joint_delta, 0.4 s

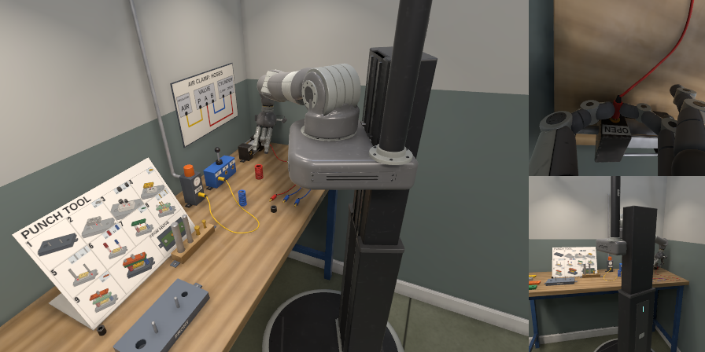R joints 61 98 -63 26 46 95 165, 304 -685 37, 9 14 -99, 18 97 15, 6, tips 0 -16 158, 30 97 176, 0 14 160, -30 97 175. Torso joints 961. Base. Camera 141 785 693, 11 -86 -50, -99 -9 -6

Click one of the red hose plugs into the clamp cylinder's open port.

R488494506518504495482494t500520487i500499501m500466474r500499501 B500500501
